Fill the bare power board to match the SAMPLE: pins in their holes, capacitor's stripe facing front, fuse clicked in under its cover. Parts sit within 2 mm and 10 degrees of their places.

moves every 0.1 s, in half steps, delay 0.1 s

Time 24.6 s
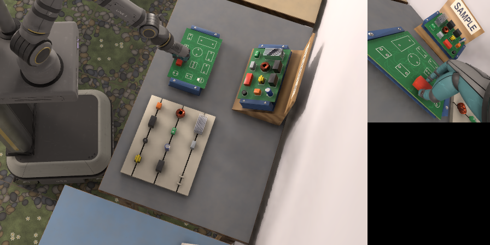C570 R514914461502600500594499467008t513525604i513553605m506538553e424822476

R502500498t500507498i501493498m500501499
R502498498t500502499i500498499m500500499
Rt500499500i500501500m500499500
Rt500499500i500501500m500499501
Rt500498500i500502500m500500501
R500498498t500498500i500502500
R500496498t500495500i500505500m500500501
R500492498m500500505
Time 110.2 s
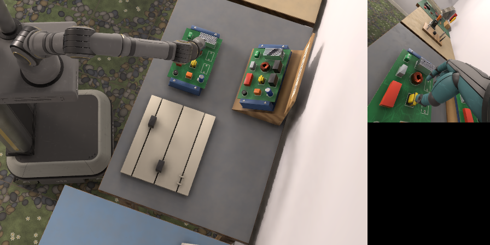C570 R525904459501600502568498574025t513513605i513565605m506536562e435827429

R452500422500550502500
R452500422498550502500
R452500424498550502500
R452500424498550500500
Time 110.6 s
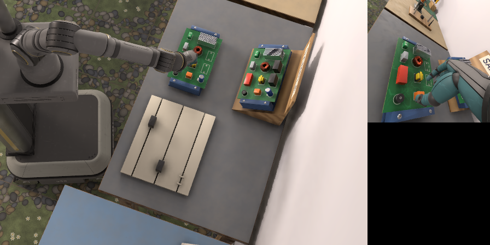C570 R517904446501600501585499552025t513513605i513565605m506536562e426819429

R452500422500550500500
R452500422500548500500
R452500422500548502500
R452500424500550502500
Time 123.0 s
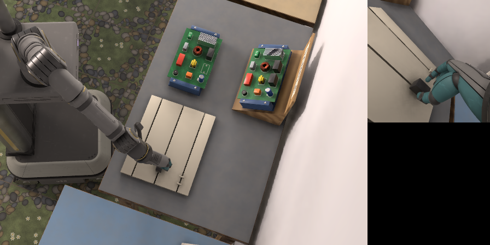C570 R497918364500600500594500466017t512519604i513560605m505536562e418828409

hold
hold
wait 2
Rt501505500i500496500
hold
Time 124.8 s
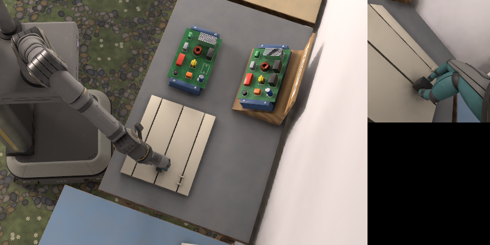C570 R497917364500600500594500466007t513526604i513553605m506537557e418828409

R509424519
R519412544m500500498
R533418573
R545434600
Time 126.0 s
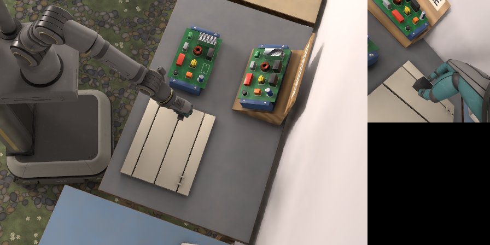C570 R517899409500600500594500466007t513526604i513553605m506538553e425817438

R558500631
R558500631
R556500631
R556500631
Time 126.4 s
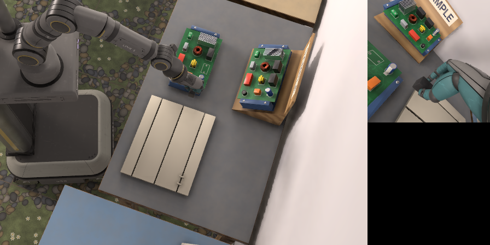C570 R526899430500600500594500467007t513526604i513553605m506538553e430819448

R555506624
R550518614
R541534591
R529548566
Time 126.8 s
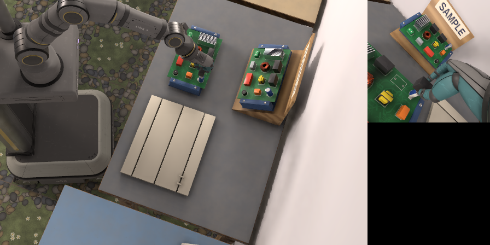C570 R534901449500600500594500467007t513526604i513553605m506538553e436824457

R517550539
R509544519
R504530506
hold
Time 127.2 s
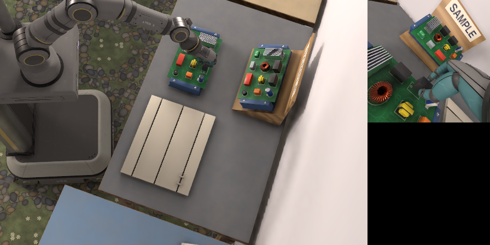C570 R536909454500600500594500467007t513526604i513553605m506538553e440828460

hold
hold
hold
R498500498498502498500
R498500498498504496500
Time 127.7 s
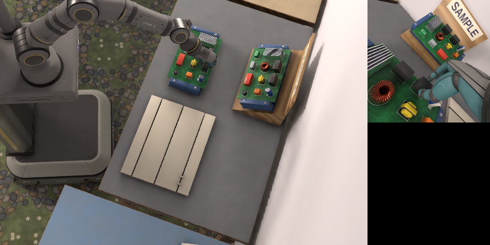C570 R536909454500600500594500466007t513526604i513553605m506538553e440828461

R498502500
R500504500498502498500
R498508500
R500510498
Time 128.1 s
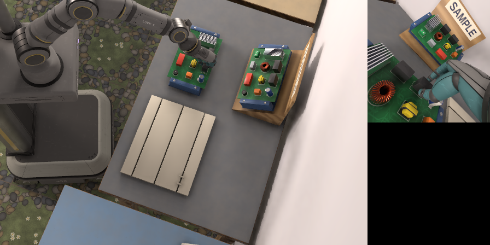C570 R536910454502600499594498465007t513526604i513553605m506538553e440828462

R500512498
R500512498
R500510498
hold
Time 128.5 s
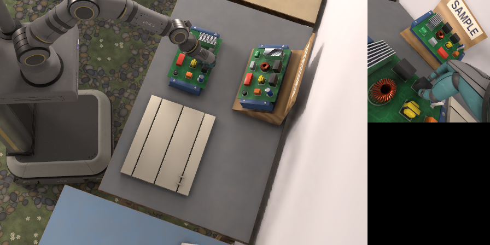C570 R536912454502600499594498465007t513526604i513553605m506538553e440829462

hold
Rt500507498i501493498
R500500500t500502500i500497500
Rt500499500i500501500
Rt500499500i500501500
R500498498t500498500i500502500
Rt500498500i500502500
R500494498t500494500i500505500m500500501
R500492498t500489500i500510500m500499505
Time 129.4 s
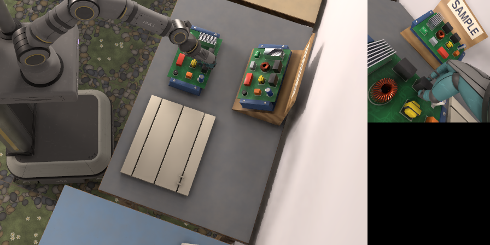C570 R536912454502600499594498465012t512523604i513557605m506538553e440829462

R500484500t500486500i500513500m500500505
R500476500m500500505
R500458500m500500505
R498442498
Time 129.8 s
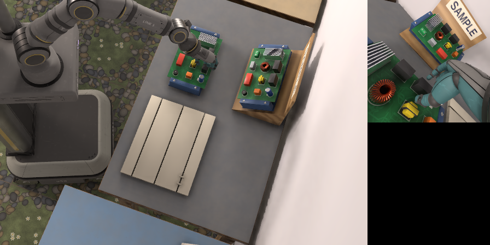C570 R536910454502600499594498465031t512509604i512570606m506537559e439828462

R490418495
R478400494
R459392491502498502500m500500501
R439394487
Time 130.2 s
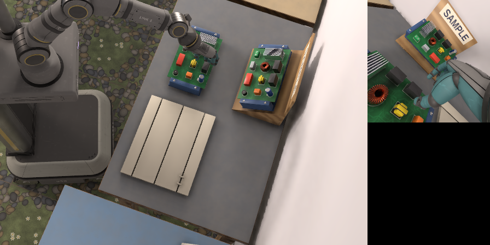C570 R534897453502600499594498465033t512508604i512570605m506537562e433822460

R425410482
R421428482502498502500
R427448484
R437464485
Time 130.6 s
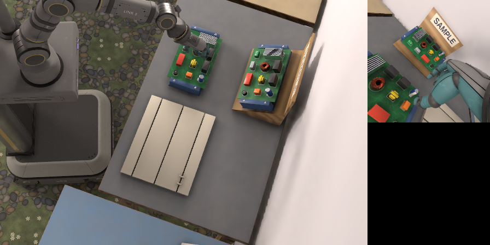C570 R523883451501600500594499466033t512508604i512570605m506537562e420813456

R453478490
R467486491
R480492496
R490496497500500502500
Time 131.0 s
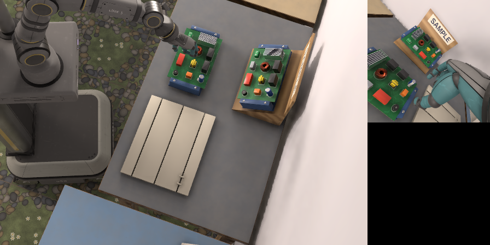C570 R515879450501600500594499467033t512508604i512570605m506537562e414810454

hold
hold
hold
hold
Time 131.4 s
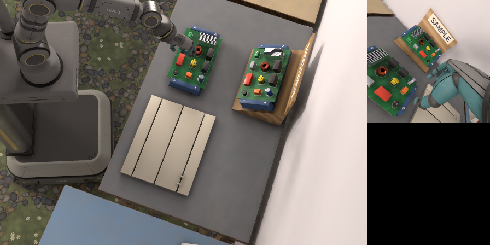C570 R514879449500600500594500467033t512508604i512570605m506537562e413810454

hold
hold
hold
hold
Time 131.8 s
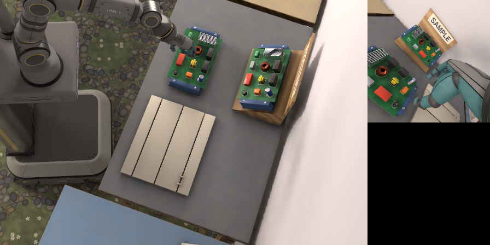C570 R514879449500600500594500467033t512508604i512570605m506537562e413810454

hold
hold
hold
hold
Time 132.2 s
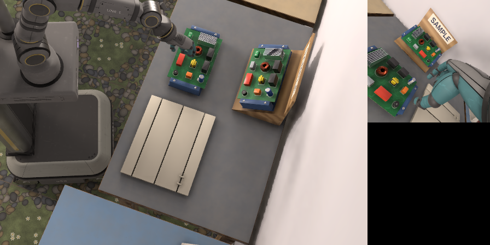C570 R514879449500600500594500467033t512508604i512570605m506537562e413810454

done
